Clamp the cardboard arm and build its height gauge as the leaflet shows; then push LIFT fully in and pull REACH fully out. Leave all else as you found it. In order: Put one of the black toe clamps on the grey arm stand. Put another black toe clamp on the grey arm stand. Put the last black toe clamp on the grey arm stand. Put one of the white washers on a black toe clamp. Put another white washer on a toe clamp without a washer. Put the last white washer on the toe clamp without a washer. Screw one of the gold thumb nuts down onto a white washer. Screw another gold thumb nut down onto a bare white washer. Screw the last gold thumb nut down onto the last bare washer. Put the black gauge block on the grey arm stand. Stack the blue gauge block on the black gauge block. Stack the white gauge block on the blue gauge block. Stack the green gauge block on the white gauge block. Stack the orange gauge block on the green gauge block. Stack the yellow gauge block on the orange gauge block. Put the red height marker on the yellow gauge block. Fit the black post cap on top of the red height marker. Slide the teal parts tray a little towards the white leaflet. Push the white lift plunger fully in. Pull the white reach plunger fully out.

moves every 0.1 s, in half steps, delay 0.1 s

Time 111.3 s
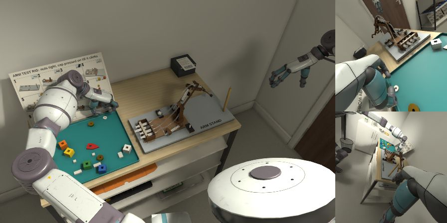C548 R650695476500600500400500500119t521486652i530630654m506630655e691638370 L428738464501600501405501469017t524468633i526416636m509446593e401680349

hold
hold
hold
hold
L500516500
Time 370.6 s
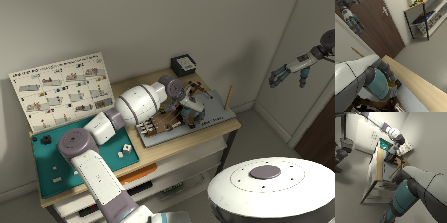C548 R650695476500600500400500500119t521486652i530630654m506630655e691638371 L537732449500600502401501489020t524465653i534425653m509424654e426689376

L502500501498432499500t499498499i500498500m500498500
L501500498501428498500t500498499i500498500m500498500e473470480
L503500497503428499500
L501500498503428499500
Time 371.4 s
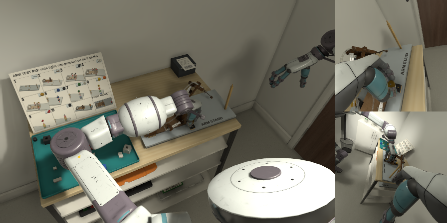C548 R650695476500600500400500500119t521486652i530630654m506630655e691638370 L537733449501600500462500407022t523464652i533422653m509421654e422684372

L501500498501422503500t499502501i500496501
L500500500501452503500t500491498i500503499m500505498
L500502500501478503500t501479494i499510497m499511496
Lt502473491i498513496m499514494
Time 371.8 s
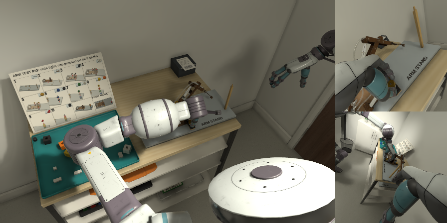C548 R650695476500600500400500500119t521486652i530630654m506630655e691638371 L537733449501600501509501400021t522462652i533421654m509421654e430688379

Lm499512495
Li499509497m500513495
Lt501484495i500506498m500510496
L500500500499526502500t501487496i500504499m500508497
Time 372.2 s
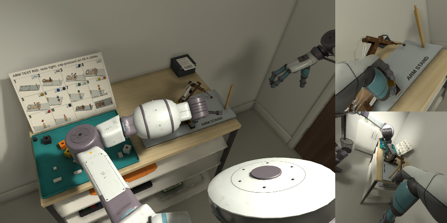C548 R650695476500600500400500500119t521486652i530630654m506630655e691638370 L537733449501600501510501400016t522460652i533424653m509422654e431688379

L500500500499566502500t501486496i499505499m500509497e454494466
L500500500498588499500t500489497i499503500m500507498
L501500503499590497500t500487496i499504499m500508497e456494465
L501500503500584496500t500486496
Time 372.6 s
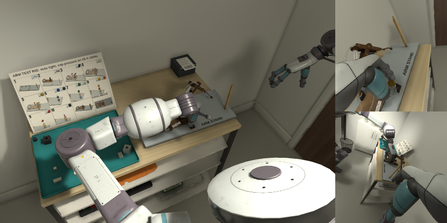C548 R650695475500600500400500500119t521486652i530630654m506630655e691638371 L537733449499600500462500407017t523461652i533424654m509422654e424687374

L504500502500576496500t500484496i499506499m499510497
L504498502501572498500i499505499m499509497
L504498502501572498500t500485496i500504499m500508497
L504500502499572497500t500486496i500503499m500506497
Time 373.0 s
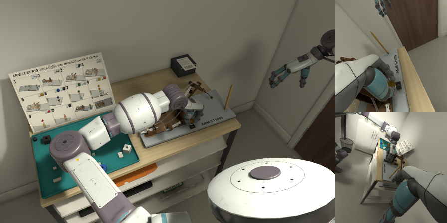C548 R650695475500600500400500500119t521486652i530630654m506630655e691638370 L537732449499600502418500443017t522462653i533425654m508423654e421687371

L506500502499574497500t500489497i500501499m500505498e529516523
L506498502499564497500t500494499i500501500m500503499
L507498503498542499500t499500500i499500500m499500500
L506500500498504499500t499500500m500499500
